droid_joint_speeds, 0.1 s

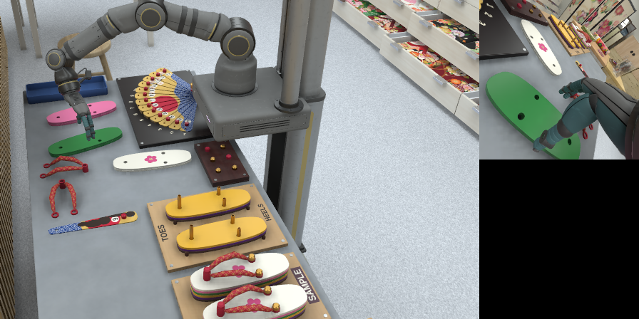R joints 13 65 1 60 33 78 -132, 532 -10 43, 0 2 -100, -27 96 2, 81, tips 12 -11 103, 18 89 104, 3 90 105. Torso joints 589. Base. Camera 558 1450 984, -27 -75 -60, -95 31 5

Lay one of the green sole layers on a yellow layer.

[0.01, 0.21, 0.02, -0.13, -0.01, -0.07, -0.03, 0.00, 0.000, 0.000, 0.000, 0.000, 0.000, 0.000, 0.000, 0.000, 0.000, 0.000, 0.000, 0.000, 0.00]
